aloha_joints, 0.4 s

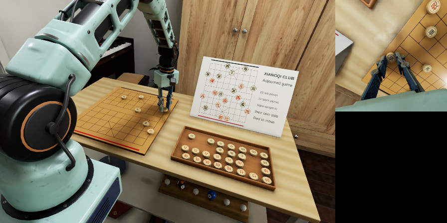R joints 5 55 4 79 -5 46 -52, 620 -27 822, 0 0 -100, -79 61 0, 28. Torso joints 364. Base. Camera -115 -260 1306, 80 23 -55, 32 -95 6
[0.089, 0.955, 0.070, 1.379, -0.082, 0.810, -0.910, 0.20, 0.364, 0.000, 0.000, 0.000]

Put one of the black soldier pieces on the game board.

[0.087, 0.985, 0.070, 1.372, -0.084, 0.786, -0.907, 0.31, 0.364, 0.000, 0.000, 0.000]
